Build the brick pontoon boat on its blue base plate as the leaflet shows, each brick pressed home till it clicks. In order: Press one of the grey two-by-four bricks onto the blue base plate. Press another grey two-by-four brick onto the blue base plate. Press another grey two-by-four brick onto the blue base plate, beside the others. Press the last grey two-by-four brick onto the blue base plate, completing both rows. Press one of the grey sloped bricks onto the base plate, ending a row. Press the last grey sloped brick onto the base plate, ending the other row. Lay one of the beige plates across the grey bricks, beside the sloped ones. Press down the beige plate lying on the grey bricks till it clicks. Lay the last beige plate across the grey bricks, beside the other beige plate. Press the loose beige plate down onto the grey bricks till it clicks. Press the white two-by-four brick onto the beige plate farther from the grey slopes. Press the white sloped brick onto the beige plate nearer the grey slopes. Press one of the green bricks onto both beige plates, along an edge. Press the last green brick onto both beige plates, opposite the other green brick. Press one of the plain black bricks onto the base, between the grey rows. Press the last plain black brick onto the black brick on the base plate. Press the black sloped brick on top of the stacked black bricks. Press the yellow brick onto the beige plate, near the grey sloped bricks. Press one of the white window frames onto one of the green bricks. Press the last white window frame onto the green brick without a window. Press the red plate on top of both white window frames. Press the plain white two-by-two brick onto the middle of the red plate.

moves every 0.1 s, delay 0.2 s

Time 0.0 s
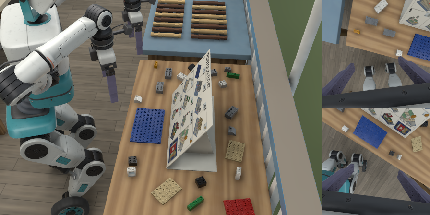C545 R456690465500600500531500405128e405640412 L470714563500600500531500405128e424657621

hold
R500498500 L500498500
R500493500e500493500 L500492500e500493500
R500485500e500485500 L500485500e500485500
R500479500e500480500 L500479500e500480500
R500475500e500478501 L500475500e500478499
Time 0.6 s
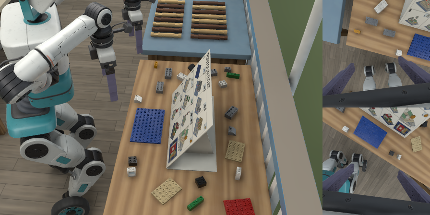C545 R456688465500600500531500405128e405639412 L470711563500600500531500405128e424656621

R500476500e500478501 L500476499e500478499
R500479500e500479500 L500479500e500479500
R500479500e500479500 L500480500e500479500
R500480500e500479500 L500480500e500479500
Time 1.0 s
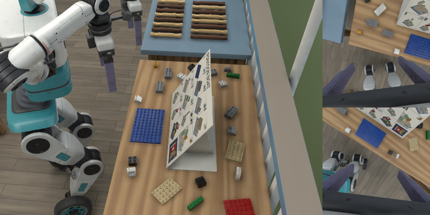C545 R456677465500600500531500405128e405629413 L470701562500600500531500405128e424646620

R500480500e500479500 L500480500e500479500
R500480500e500480500 L500480500e500479500
R500481500e500480500 L500481500e500480500
R500480500e500480500 L500480500e500480500
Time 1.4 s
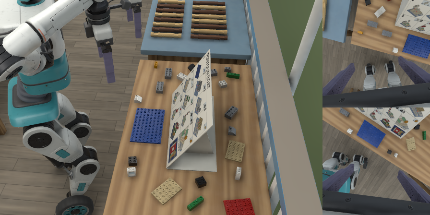C545 R456668465500600500531500405128e405620413 L470692562500600500531500405128e424637620

R500482500e500481499 L500482500e500481501
R500487500e501483498 L500487500e501484502
L500494500e501492501
L500499500e500498500
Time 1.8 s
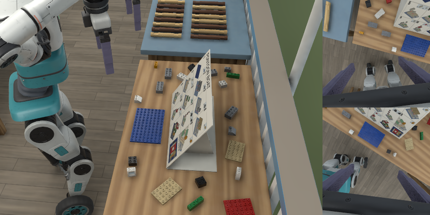C545 R456660465500600500531500405128e405611412 L470683562500600500531500405128e424628620

hold
hold
hold
hold
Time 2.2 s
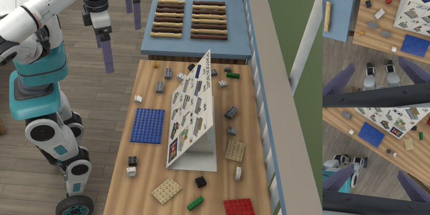C545 R456659465500600500531500405128e405609412 L470683562500600500531500405128e424626621

hold
R500502498501502500500
R501506496503505501500
R501510495504507501500
R502513495505508502500e503520488
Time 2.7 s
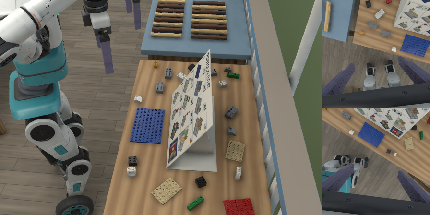C545 R456660464500600501529501404128e405610411 L470683563500600500531500405128e424626621

R502517496506510502500e506527486
R502521498506511503500e508532485
R502525502507511504500e510534487
R502528506507511506500e514537489
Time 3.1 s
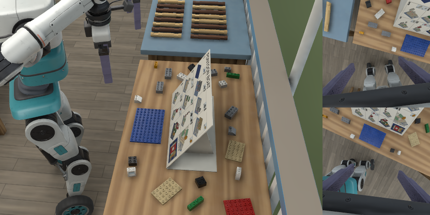C545 R457667462498599510515510402128e406619406 L470683562500600500531500405128e424626621

R502529512507511506500e519540492
R502530519506510507500e524542495
R501530525505507507500e529542500
R499530531504505507500e534541506
